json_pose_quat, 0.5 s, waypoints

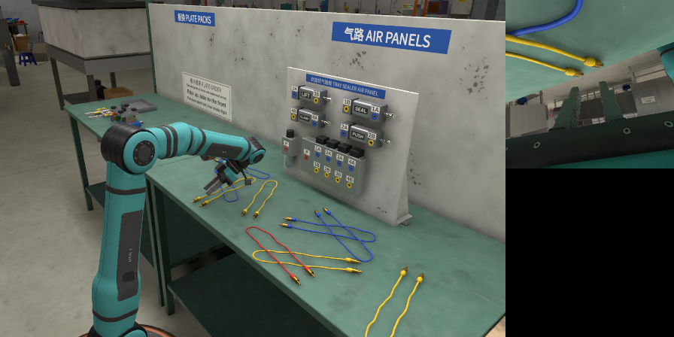R 419 385 909, -78 -1 -63, 1 -100 0, 28. Base. Camera 214 -944 1597, 25 88 -41, 96 -28 0
{"arm": {"position": [0.419, 0.385, 0.909], "rotation": [0.003, 0.902, 0.005, -0.432], "gripper": 0.028}, "base": [0.000, 0.000, 0.000]}

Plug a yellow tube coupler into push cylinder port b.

{"arm": {"position": [0.406, 0.376, 0.873], "rotation": [0.011, 0.903, 0.020, -0.429], "gripper": 0.035}}
